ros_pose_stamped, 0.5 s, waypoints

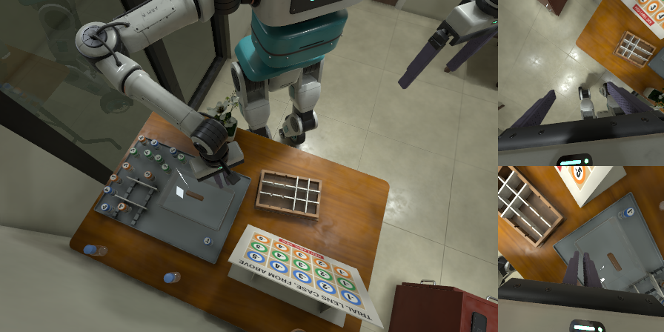R 400 -394 109, 7 0 -100, 6 -100 0, 12. L 420 133 380, 0 0 -100, 0 -100 0, 128. Base. Camera 652 -419 852, -34 15 -93, 38 93 1
right_pose: {position: {x: 0.4000, y: -0.3941, z: 0.1085}, orientation: {x: -0.999, y: -0.030, z: -0.036, w: 0.001}}
right_gripper: {position: 0.0116}
left_pose: {position: {x: 0.4198, y: 0.1333, z: 0.3797}, orientation: {x: 1.000, y: 0.001, z: 0.000, w: 0.001}}
left_gripper: {position: 0.1280}
base: {forward: 0.0000, left: 0.0000, turn_left: 0.000}

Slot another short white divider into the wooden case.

right_pose: {position: {x: 0.3160, y: -0.5656, z: 0.1080}, orientation: {x: -0.960, y: -0.276, z: -0.054, w: 0.018}}
left_pose: {position: {x: 0.4197, y: 0.1332, z: 0.3798}, orientation: {x: 1.000, y: 0.001, z: 0.000, w: 0.000}}
